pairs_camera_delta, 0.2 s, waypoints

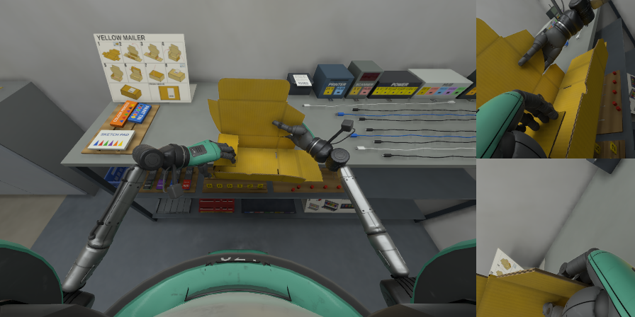R 132 -125 550, -96 -28 4, 21 -61 76, 0, tips 16 41 124, 22 53 121, 1 57 127, -14 61 123, -27 67 110. L -58 29 521, 26 41 87, -83 56 -2, 79, tips 15 -1 124, 21 -92 125, 4 -98 126, -13 -93 121, -28 -93 108. Base. Head 0 50. Camera 1360, 0 -60 -80

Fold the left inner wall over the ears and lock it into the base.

R: position x=-3 y=+7 z=+7 rotation rx=-1.5 ry=+0.0 rz=-0.4 thumb thumb_x=+0 thumb_y=+20 thumb_z=-9 index index_x=-2 index_y=-12 index_z=-7 middle middle_x=+1 middle_y=-7 middle_z=-3 ring ring_x=+1 ring_y=-5 ring_z=-1 little little_x=-1 little_y=-4 little_z=-1 | L: position x=+2 y=+5 z=-1 rotation rx=+1.0 ry=-5.1 rz=-6.8 grip=-3 thumb thumb_x=+0 thumb_y=+0 thumb_z=+0 index index_x=+0 index_y=+0 index_z=+1 middle middle_x=-1 middle_y=+7 middle_z=+0 ring ring_x=+0 ring_y=+0 ring_z=+0 little little_x=+0 little_y=-2 little_z=+0 | base forward=+0 left=+0 turn_left=+0.0 | head pan=+0.1 tilt=-0.1
